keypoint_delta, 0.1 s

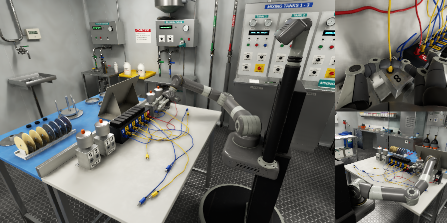R -61 618 1338, -50 77 -40, -40 -61 -69, 0, tips 0 -14 158, 30 95 176, 0 9 161, -30 95 176. Base. Camera 668, -1 42 91, 100 2 0

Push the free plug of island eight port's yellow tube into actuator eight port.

R493499505498500500498500500t500505497i500501500m500492495r500501500 B500500500
